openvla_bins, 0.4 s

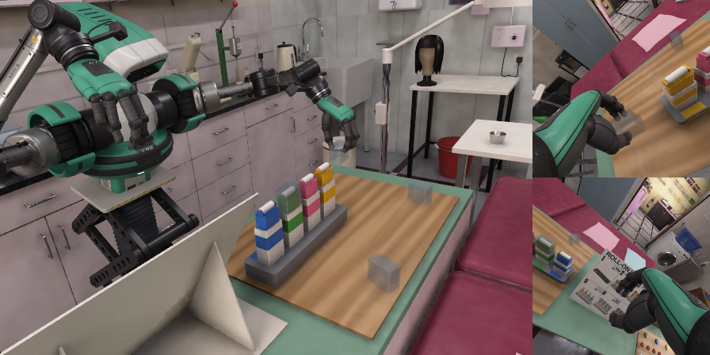R -240 -69 670, 9 91 40, 79 18 -59, 38, tips 15 20 125, 24 73 125, 6 73 126, -10 41 66, -21 39 59. L 200 -87 1074, 9 91 41, -79 -18 59, 28, tips 15 -27 124, 24 -70 125, 6 -70 125, -10 -42 56, -22 -42 51. Base. Camera 546, -9 -91 -40

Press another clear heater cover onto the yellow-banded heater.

128 128 128 128 128 128 100 128 128 128 128 128 128 128 128 128 128 128 128 128 128 128 99 118 63 127 129 130 36 128 128 128 128 128 128 128 128 128 128 128 128 128 128 128 128 128 128
